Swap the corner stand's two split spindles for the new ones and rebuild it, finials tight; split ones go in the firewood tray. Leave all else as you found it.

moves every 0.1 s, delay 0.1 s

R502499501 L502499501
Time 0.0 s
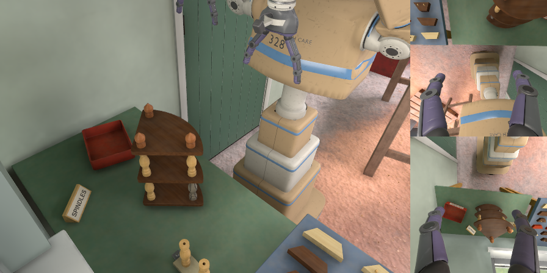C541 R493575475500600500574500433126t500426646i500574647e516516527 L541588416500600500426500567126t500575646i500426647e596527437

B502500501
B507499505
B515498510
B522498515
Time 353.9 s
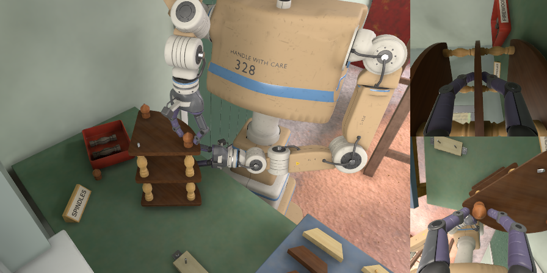C541 R489627396500600500407500537033t500475646i500525646e469533446 L481667419401500511500600500005t500511645i500489645e606654407

R501498501500444500500e501500499
R501498502499444500500
R501499501500443500500
R500499501500448500500
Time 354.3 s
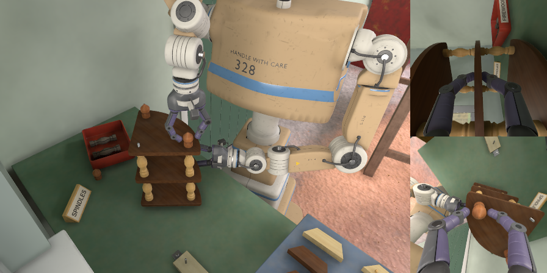C541 R489627396499600500410500456033t500475646i500525646e471531446 L481667419401500511500600500005t500511645i500489645e606653407

R501499501500466500500
hold
hold
hold
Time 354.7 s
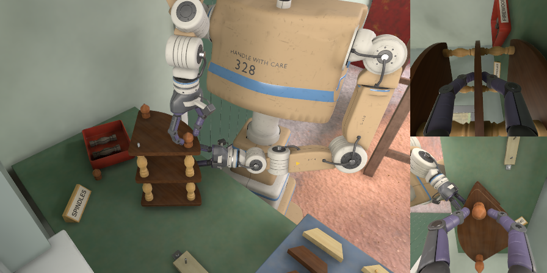C541 R489627396499600500427500432033t500475646i500525646e472530447 L481667419401500511500600500005t500511645i500489645e606653407

R500499501t500506500i500496500
hold
R500499501t500506500
R500499501500504500500t500506500i500496501
R500499500500523500500t500500499i500496500
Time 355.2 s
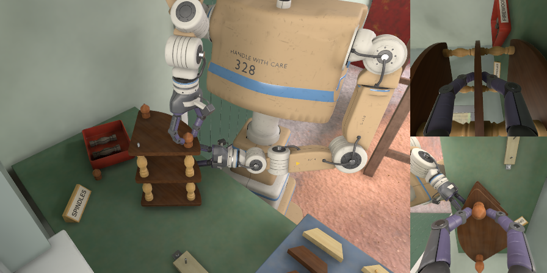C541 R489627396500600500425500433024t500480647i500521647e472530447 L482667419401500511500600500005t500511645i500489645e606653407

R500499500500544500500t500502499i500499500
R501499500500555500500t500514494i500481492
R501499501500556500500t500527487i500465481
R501499502500557500500t500534481i500455471
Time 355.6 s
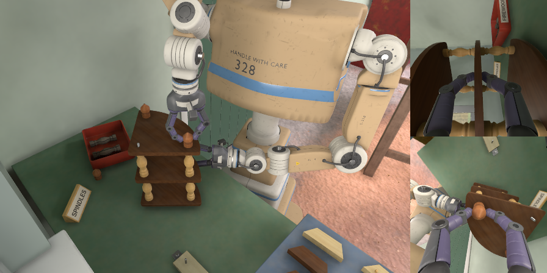C541 R489627396500600500400500499021t500482646i500519646e468534445 L481667418401500511500600500005t500511645i500489645e606653407

R501499502500557500500
R501498502500556501500t500532482
R500498501500556501500
R500498501500557500500
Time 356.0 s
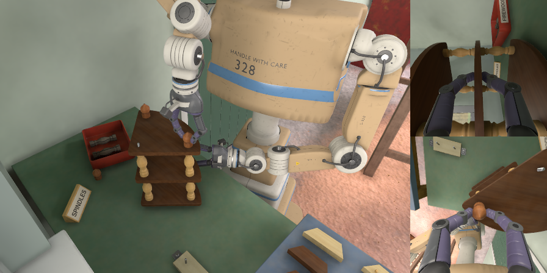C541 R489627396500600500440500580019t500483645i500519646e464537443 L481667419401500511500600500005t500511645i500489645e606653407

R501498501500557500500
R501498501500557500500e496507496
R501498502500557500500
R501498502501556500500
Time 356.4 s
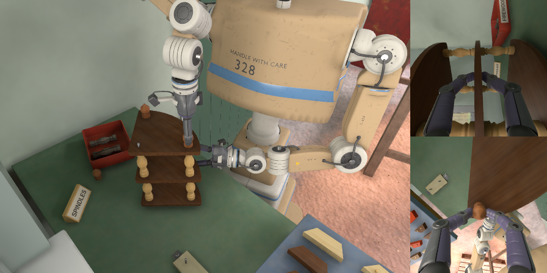C541 R488627396500600500510500600019t500483645i500519646e461541442 L481667419401500511500600500005t500511645i500489645e606653407

R502498501501556500500
R502498501500557500500e499504497
R501498501500556500500e501500499
R501498501500556500500e502499500
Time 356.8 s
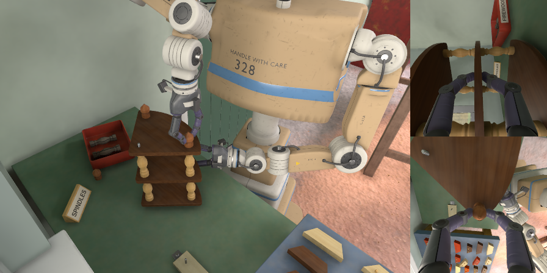C541 R488627396500600500580500561019t500483645i500519646e459543441 L481667419401500511500600500005t500511645i500489645e606653407

R501498500500557500500e502501499
R502498500500556500500e502500499
R502498500500556500500e502500498
R501498500500556500500
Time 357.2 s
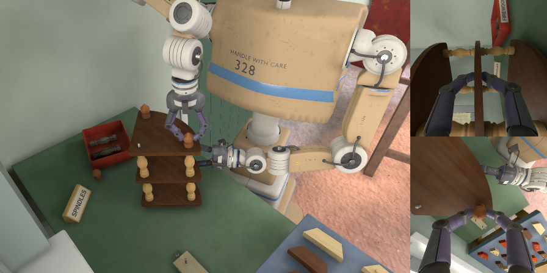C541 R489627396500600500598500482019t500483645i500519646e460543441 L482667418401500511500600500005t500511645i500489645e606653407

R501498500500557500500e501501499
R501498500500556500500e502499500
R501498500500556500500e503498500
R501498500500557500500
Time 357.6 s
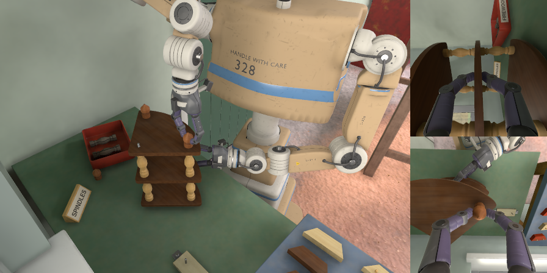C541 R489627396500600500552500415019t500483645i500519646e460543441 L482667418401500511500600500005t500511645i500489645e606654407

R501498500500553500500e500503498
R501498500500534500500
R501498500500513500500
hold
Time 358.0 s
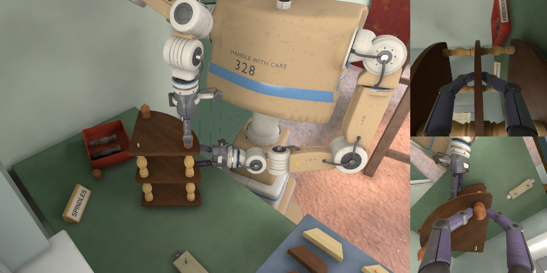C541 R489627396500600500503500400019t500483645i500519646e459544440 L482667418401500511500600500005t500511645i500489645e606654407

hold
Rt500524488i500464480
Rt500509497i500487495
Rt500499500i500501500
Rt500497500i500503500
Rt500496500i500505500
hold
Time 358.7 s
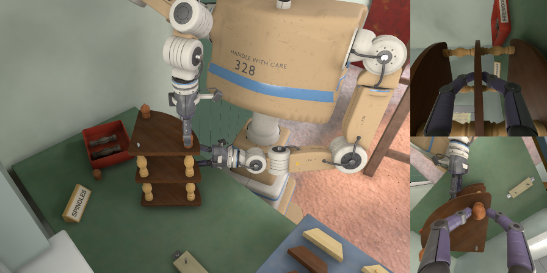C541 R489627396500600500503500400027t500478646i500522646e460544440 L481667419401500511500600500005t500511645i500489645e606654407

Rt500499499i500502500
hold
R500499502500496500500
R500499502499476500500
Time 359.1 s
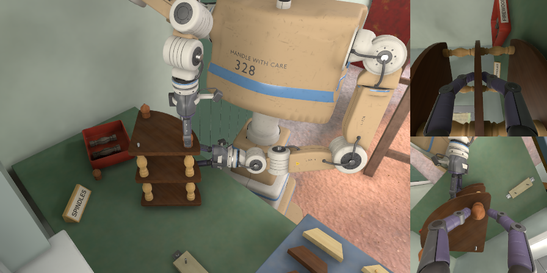C541 R489627396500600500506500400030t500477645i500524646e459544441 L481667419401500511500600500005t500511645i500489645e606654407

R501499501499456500500t500499500
R501498501500446500500t500498501i500501500e508490503
R501498501500443500500t500498501
R501498501500443500500t500498501
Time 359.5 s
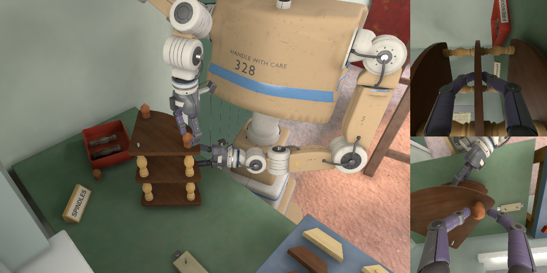C541 R489627396500600500571500429032t500476646i500524646e461540442 L481667419401500511500600500005t500511645i500489645e606654407

R501499501500443500500
R501499501499443500500e508491503
R501499501499443500500
R500498501500443500500
